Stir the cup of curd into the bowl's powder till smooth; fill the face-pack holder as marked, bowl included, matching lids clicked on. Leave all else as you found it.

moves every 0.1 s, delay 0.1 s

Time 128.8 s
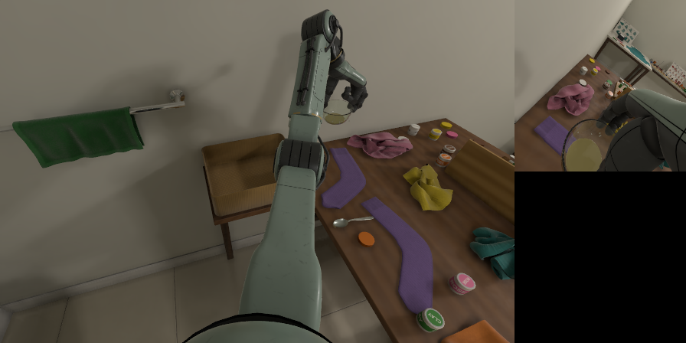C544 R563596423500600500598500522096t520493649i531609651m508608650r487552567e519586341 E500544

hold
hold
Rt499513502m499493500
hold
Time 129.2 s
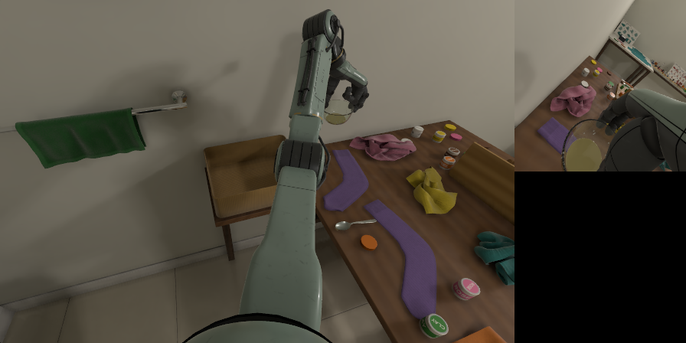C544 R564595423500600500598500522096t520493649i531609651m508608650r487552567e518586343 E500544

hold
hold
hold
R500499500
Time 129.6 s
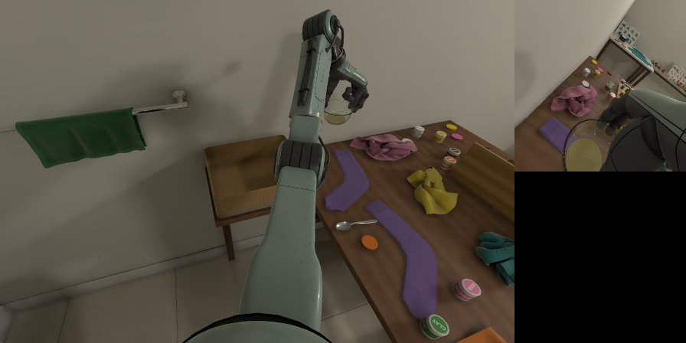C544 R564595423500600500598500522096t519493649i531609651m507608650r487552567e518586342 E500544

hold
hold
B502500498
B506500493
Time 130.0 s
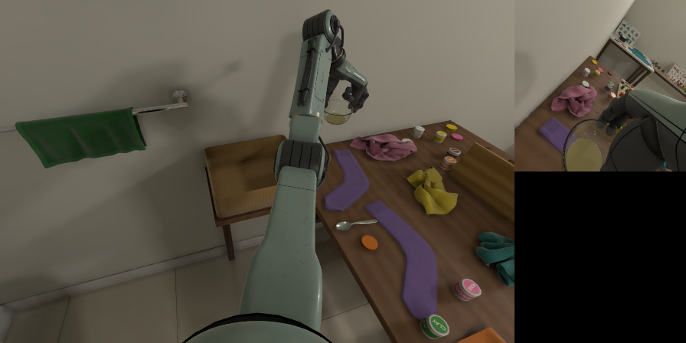C544 R564595423500600500598500522096t519493649i531609651m507608650r487552567e518586342 E500544

B513500486
B521500477
R501501501 B528499467
R502501501 B534498459
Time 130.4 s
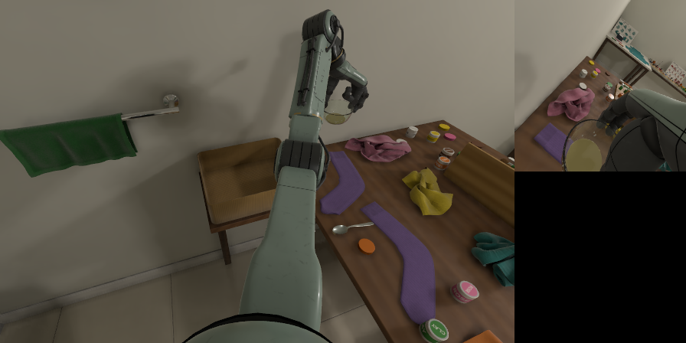C544 R564595423500600500598500522096t519493649i531609651m507608650r487552567e517586341 E500544

B540498455
B545498452
R500500500 B550497447
B554496442
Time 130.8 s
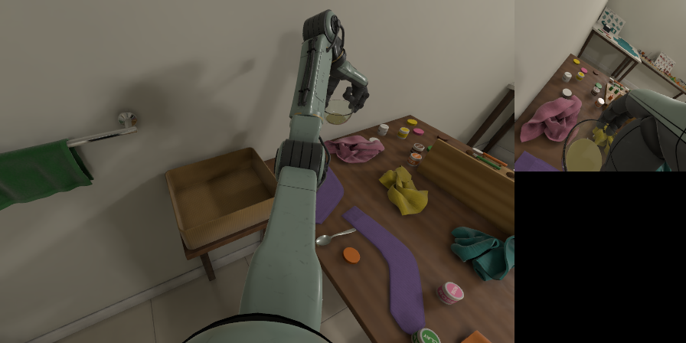C544 R564595423500600500598500522096t519493649i531609651m507608650r487552567e516586340 E500544

B557496440
R502500500 B560496439
B561495438
B562495437
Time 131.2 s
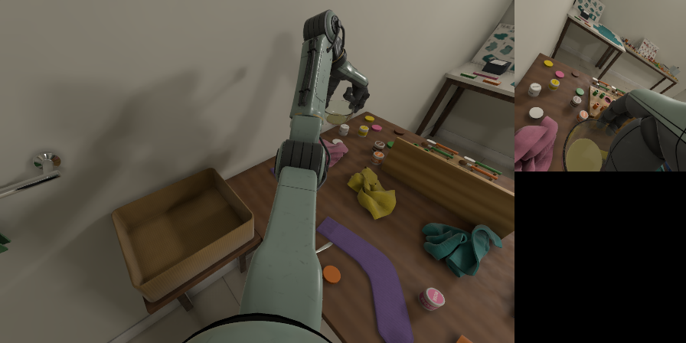C544 R564595423500600500598500522096t519493649i531609651m507608650r487552567e516586339 E500544

B562495440
B561496442
B559496443
B557496444
